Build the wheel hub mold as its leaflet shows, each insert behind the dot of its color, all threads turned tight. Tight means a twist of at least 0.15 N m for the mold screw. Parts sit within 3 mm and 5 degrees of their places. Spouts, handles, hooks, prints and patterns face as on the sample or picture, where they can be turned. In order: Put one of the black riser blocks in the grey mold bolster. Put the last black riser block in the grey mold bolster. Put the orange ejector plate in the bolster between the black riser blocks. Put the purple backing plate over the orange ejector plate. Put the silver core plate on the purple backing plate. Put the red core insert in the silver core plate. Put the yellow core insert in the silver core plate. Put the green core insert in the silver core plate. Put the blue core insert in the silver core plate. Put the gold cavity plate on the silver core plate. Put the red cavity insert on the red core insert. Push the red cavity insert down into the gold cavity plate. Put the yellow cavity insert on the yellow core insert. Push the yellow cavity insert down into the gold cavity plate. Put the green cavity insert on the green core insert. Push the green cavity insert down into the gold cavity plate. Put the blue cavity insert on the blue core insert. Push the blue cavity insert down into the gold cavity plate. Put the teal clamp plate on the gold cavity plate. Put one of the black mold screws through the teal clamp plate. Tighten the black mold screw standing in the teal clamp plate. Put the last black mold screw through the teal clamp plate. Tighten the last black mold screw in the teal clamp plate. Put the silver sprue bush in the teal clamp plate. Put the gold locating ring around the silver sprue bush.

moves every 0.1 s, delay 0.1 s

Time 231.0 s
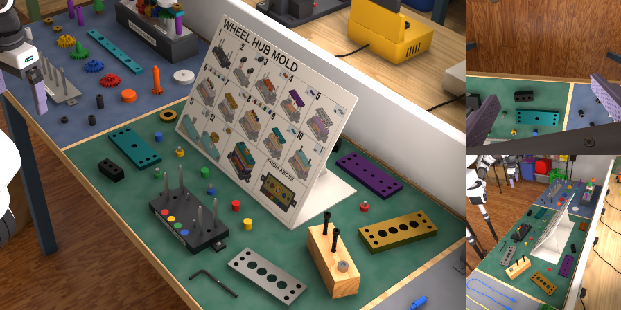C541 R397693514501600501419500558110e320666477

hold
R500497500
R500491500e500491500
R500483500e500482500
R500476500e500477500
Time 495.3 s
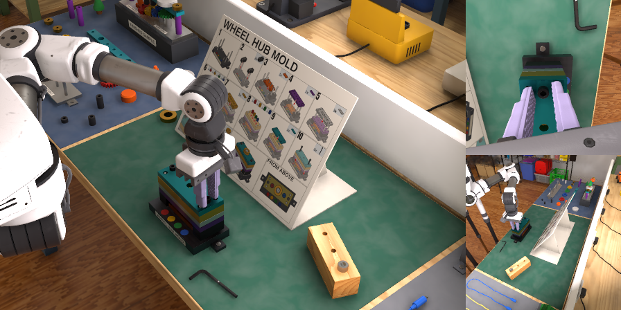C541 R488725477501600500451500413022e403663509

R500500500500444500500
R500500500500443500500
R500500500500443500500
R500500500500443500500
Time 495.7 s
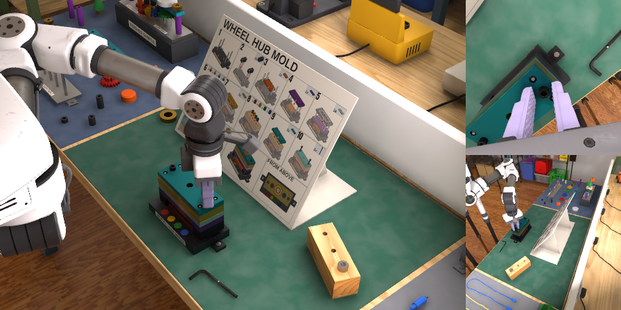C541 R488725477501600500521500402022e403658508

R500500500500444500500e500485495
R500500500500444500500e500501500
R500500500500443500500e500504501
R500500500500443500500
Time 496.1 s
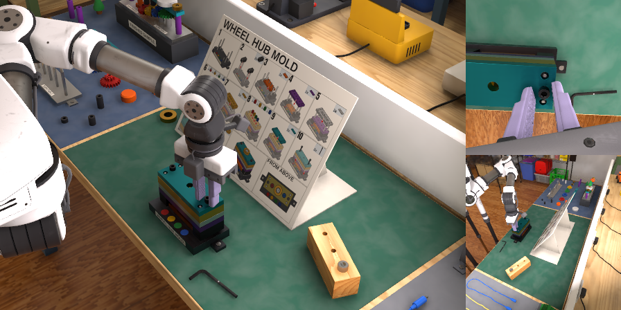C541 R488725477501600500586499449022e403653506

R500500500500443500500e500500500
R500500500500443500500e500503501
R500500500500445500500
R500500500500455501500
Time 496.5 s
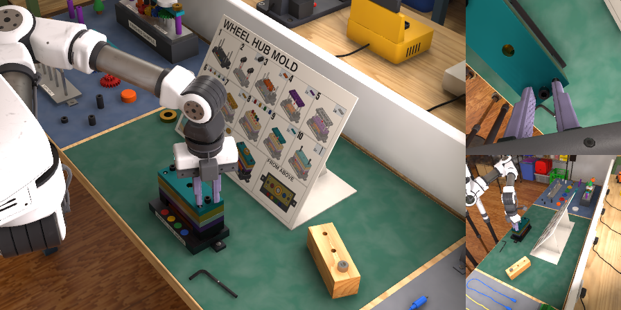C541 R488725477501600500596499529022e403653506

R500500500500469501478
R500500500500493500500
R500500500500517499500
R500500500500537500500e498516506
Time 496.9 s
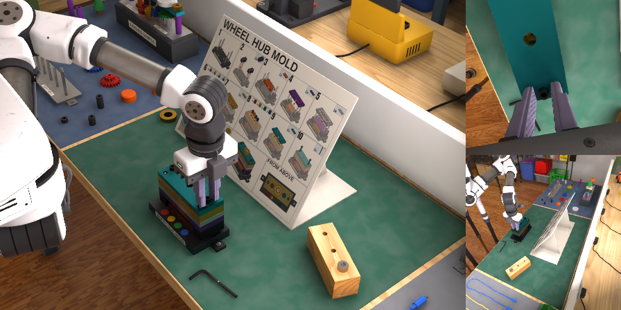C541 R488725477501600500583499556013e403649505

R500500500500548500500
R500500500500553500500
R499500500500554500500
R499500500500554500500
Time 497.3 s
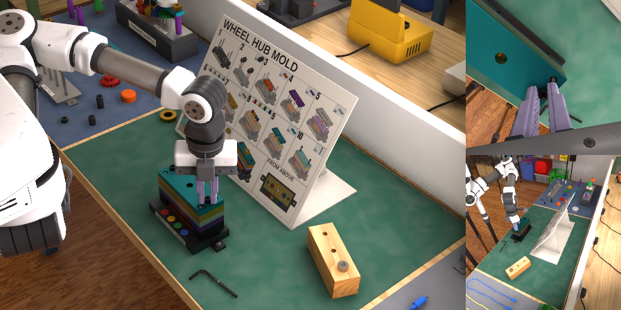C541 R488725477501600500600499490012e403655507

R499500500500554500500
R499500500500554500500
R499499500500554500500
R499499500500554500500e500517504
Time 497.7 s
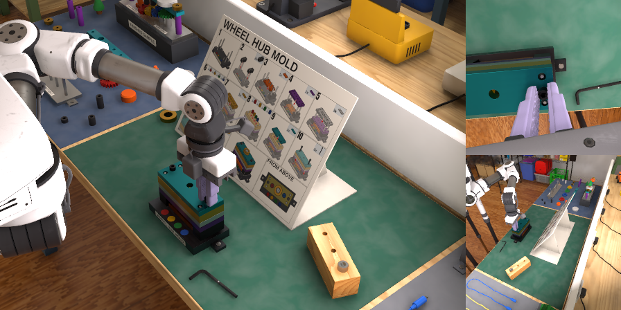C541 R488725477501600500563499422012e403661509

R499499500500554500500
R499499500500553500500
R499499501500553500500
R499499501500554500500
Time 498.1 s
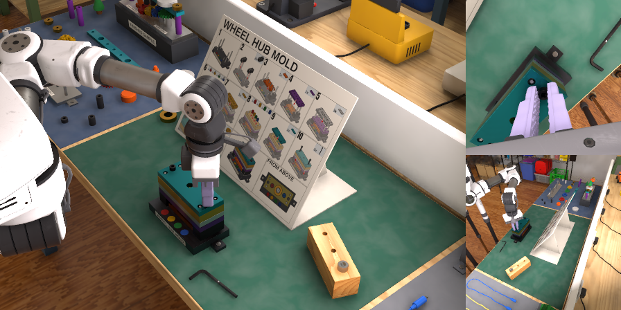C541 R488725477501600500490500400012e403668510

R499499501500554500500
R499499501500554500500
R499499501501554500500
R499499501501554500500e503512501
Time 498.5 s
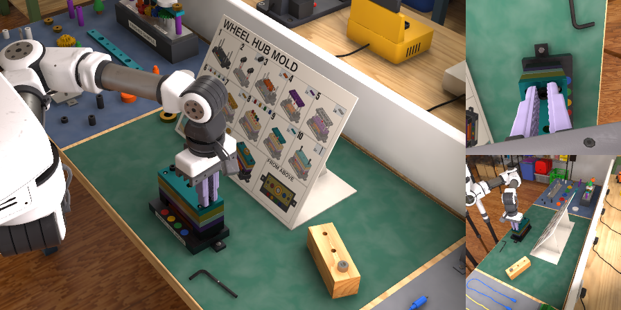C541 R488725477501600499422500437012e404673511

R499499501500554500500
R499499502500554500500
R499499502501554500500
R499499502501553500500
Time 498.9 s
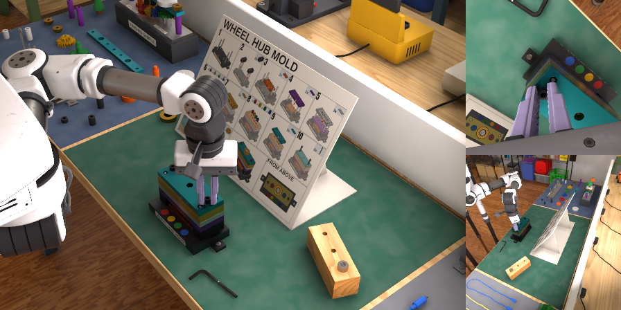C541 R488725477501600499401501511012e404678511

R499499502501553500500e499497500
R500499501501554500500e498490500
R500499501501554500500
R500499502500554500500
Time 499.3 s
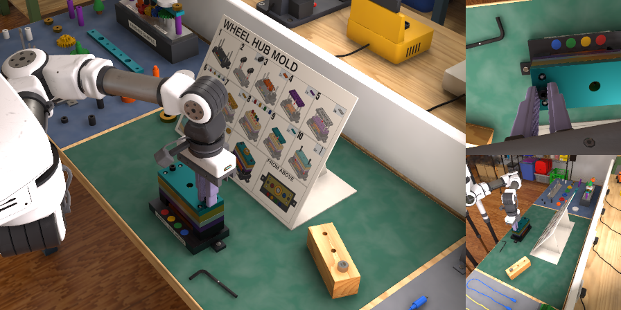C541 R488725477501600500438500578012e405678511

R500499501500552500500
R500499501501543500500
R500499501501531499500
R500499501500517499500
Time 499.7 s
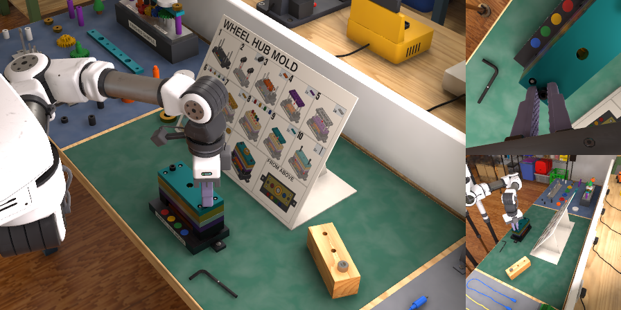C541 R488725477500600500501500600012e405680512

R500499501500506500500
hold
hold
R500499501500489500510
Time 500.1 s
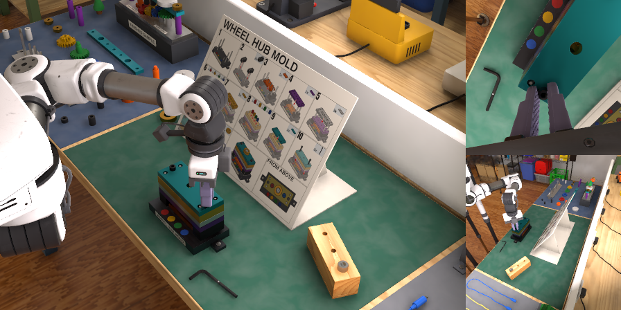C541 R488725477501600500511500599012e405681512

R500499501500476500500
R500499501500461500500
R500499500500451500500
R500500500500447501500
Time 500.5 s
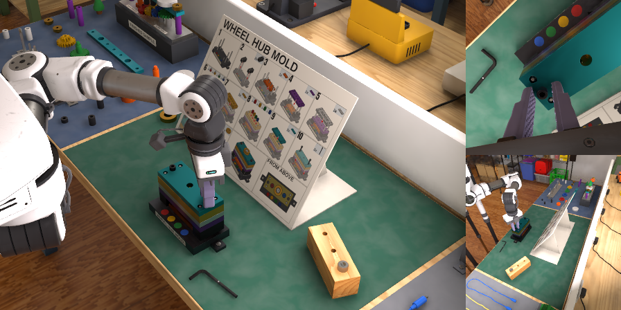C541 R488725477501600500470501595022e405679511

R500500500500446501500
R500500500500446500500
R499500500500446500500
R500500500500446500500
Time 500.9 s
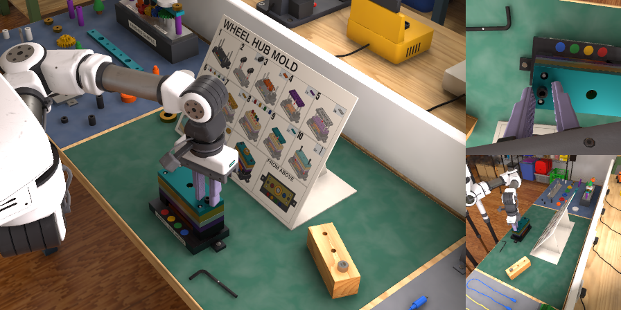C541 R488725477501600500411500546022e404674511

R500500500500446500500
R500500500500447500500
R500500500500447500500
R500500500500446500500e500490498
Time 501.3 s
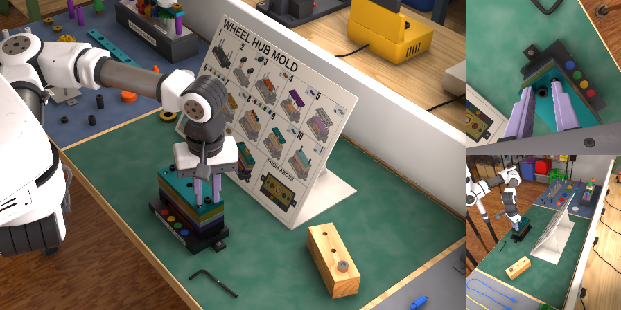C541 R488725477500600500404500470022e403669510

R500500500500446500500
R500500499500446500500
R500500499500446500500
R500500500500446500500
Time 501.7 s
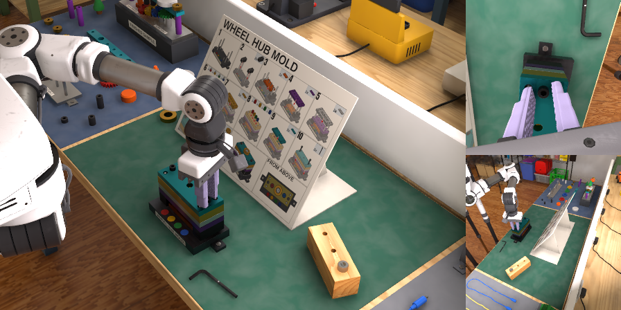C541 R488725477500600500454500411022e403664509

R500500500500446500500
R500499500500446500500
R500499500500447500500e500486496
R500500500500447500500
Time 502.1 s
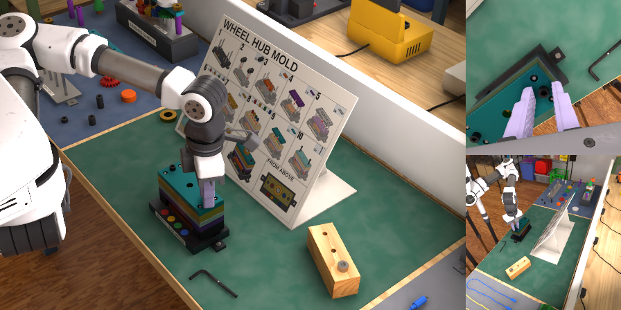C541 R488725477501600500531500405022e403657508

R500500500500446500500
R500500500500446500500e499496499
R500500500500446500500e500504501
R500500500500446500500
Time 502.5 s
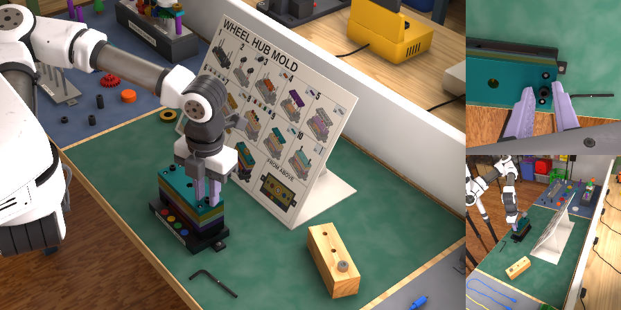C541 R488725477501600500589499454022e403653506

R500500500500446500500e500501500
R500500500500446500500e500504501
R500500500500448500500e501498499
R500500500500457500500
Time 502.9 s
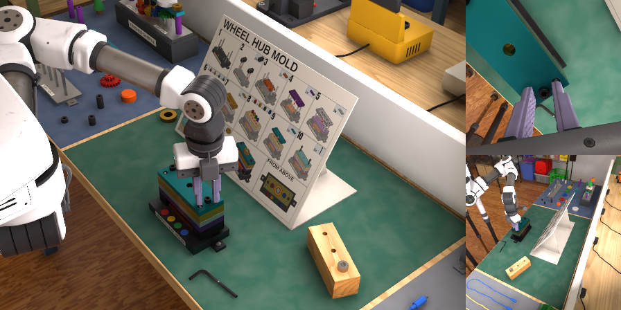C541 R488725477501600500595499531022e403653507

R500500500500471500478
R500500500500494500500
R500500500500517500500
R500500500500536500500
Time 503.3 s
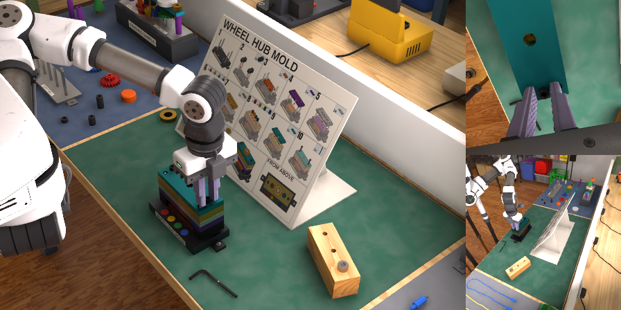C541 R488725477501600500583499556012e403650506

R500500500500548500500e500518506
R500500500500553500500
R499500500500554500500
R499500500500554500500
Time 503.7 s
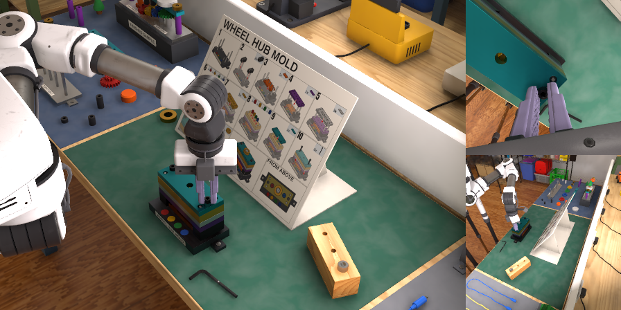C541 R488725477501600500599499490012e403657508

R499500500500554500500
R499500500500554500500
R499500500500554500500e499517504
R499500500500554500500
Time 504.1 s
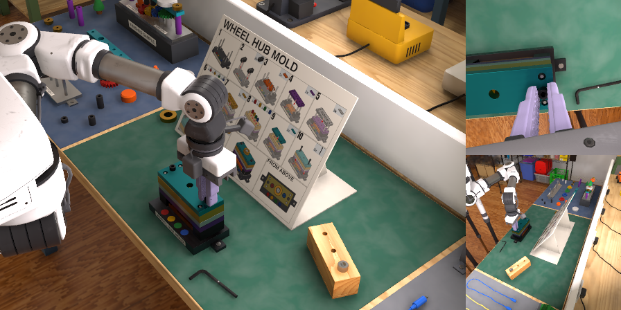C541 R488725477501600500563499422012e403662509

R499500500500554500500
R499500501500554500500
R499500501500554500500
R499500501500554500500
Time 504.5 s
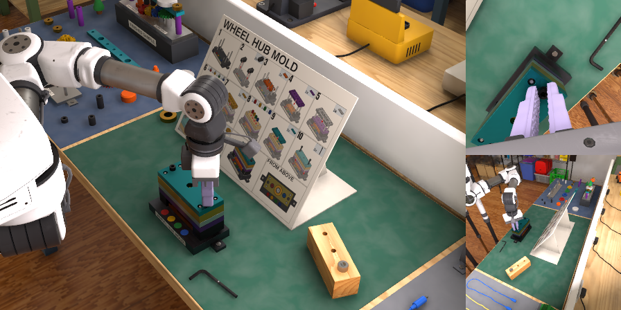C541 R488725477501600500489500401012e403668510

R499500501500553500500
R499500501500553500500
R499500501501554500500e500513502
R499499501501554500500
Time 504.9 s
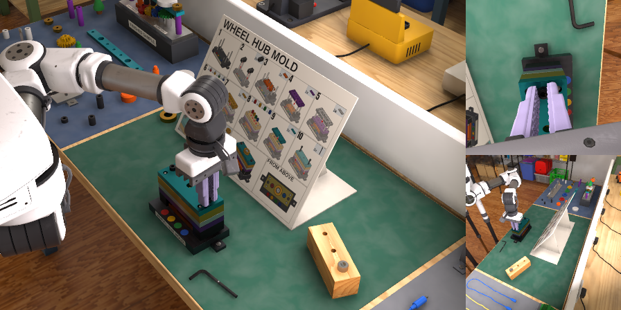C541 R488725477501600499422500437012e404673511

R499499501500554500500
R499499502500554500500
R499499502500554500500
R499499502501554500500
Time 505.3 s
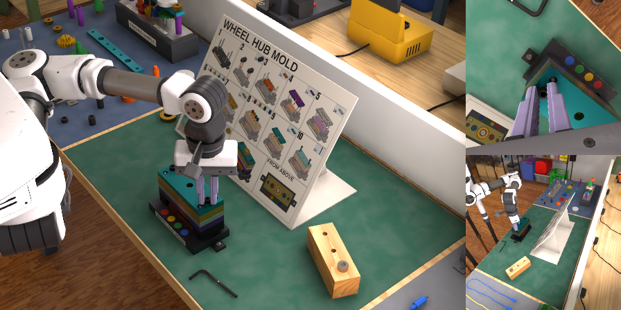C541 R488725477501600499401501512012e405678511

R499499502501553499500e497492499
R500499501501553499500
R500499502501554500500
R500499502501554500500
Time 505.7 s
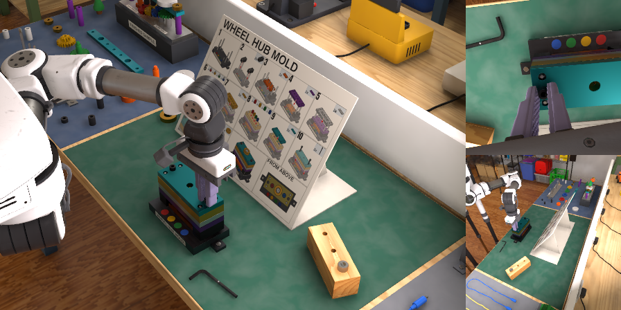C541 R488725477501600500446501584012e405678511

R500499502501552500500
R500499501501543500500
R500499501501531500500
R500499501500517500500
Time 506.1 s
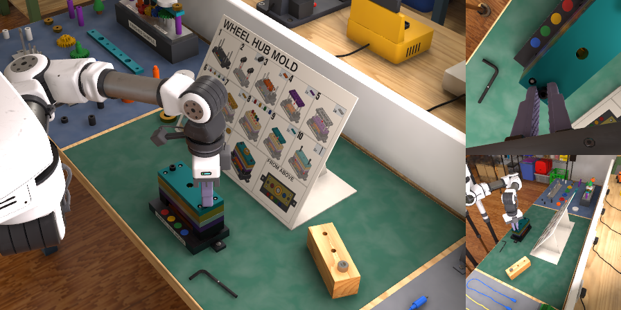C541 R488725477501600500505500600012e405681512

hold
hold
hold
R500499501501489500510
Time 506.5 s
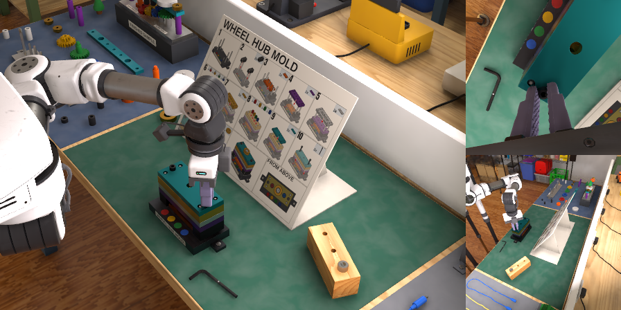C541 R488725477501600500511500599012e405681512

R500499501501476500500
R500499501500462500500
R500499501500451500500
R500500500500446500500
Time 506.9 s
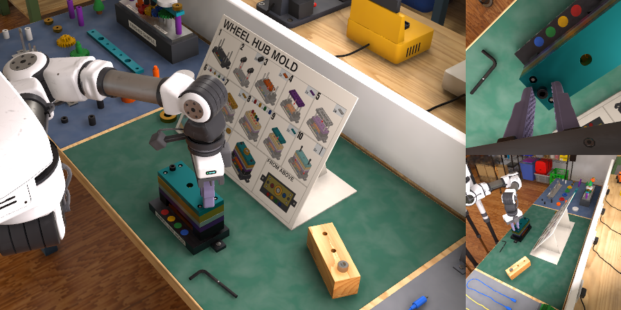C541 R488725477501600500471500596022e405679512

R500500500500446500500
R500500500500446500500
R500500500500446500500
R500500500500446500500
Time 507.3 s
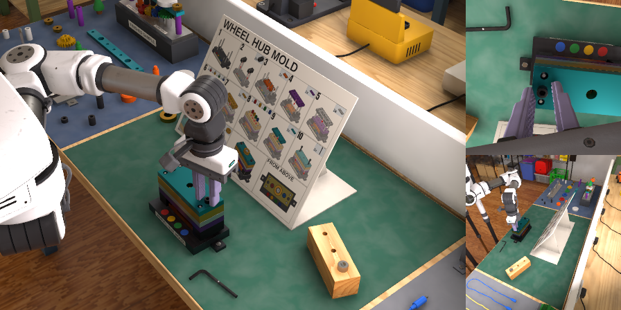C541 R488725477501600500412500547022e404675511

R500500500499446500500
R500500500499446500500
R500500500500446500500
R500500499500446500500
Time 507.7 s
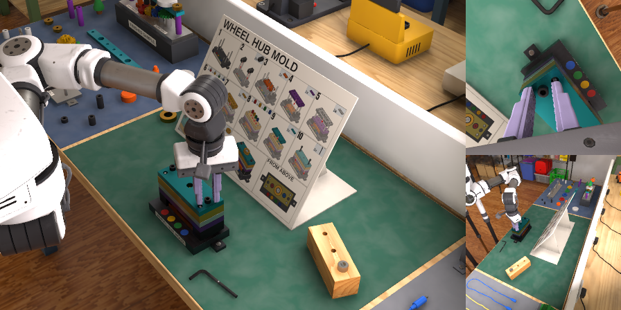C541 R488725477501600500405501470022e403670511

R500500499500446500500
R500500500500447500500
R500500500500447500500e500489497
R500500500500446500500
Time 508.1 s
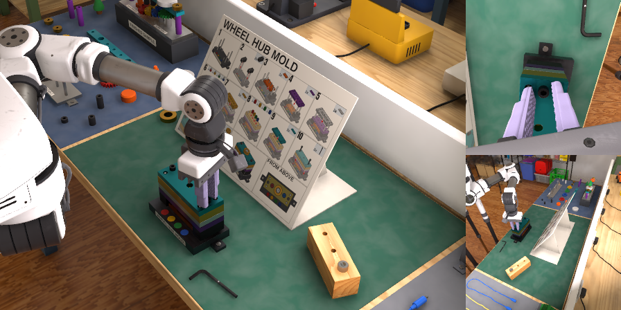C541 R488725477501600500453500412022e403664510

R500500500500446500500
R500499500500446500500
R500500500500446500500
R500500500500446500500
